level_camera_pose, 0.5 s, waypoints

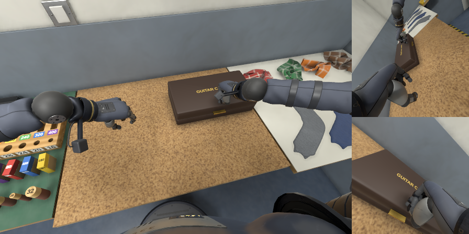R 197 518 454, -2 100 10, -22 -10 97, 0, tips 21 44 81, 18 45 124, 6 43 74, -10 40 66, -22 39 60. L -177 454 290, -3 98 21, -89 7 -45, 18, tips 15 -24 124, 15 -70 125, 6 -44 74, -10 -40 66, -22 -39 59. Base. Head -8 55. Camera 627, 0 82 58, 100 0 0
R549629364498600510478490597000t500500500i500500500m500500500r500500500l500500500 L456614323497598521411507455018t500500500i500500500m500500500r500500500l500500500 B500500500 E500500

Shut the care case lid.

R550626362498600508478492597000t500501500i499506502 L456614323497598520411507455019i500501500l500500499 E499500
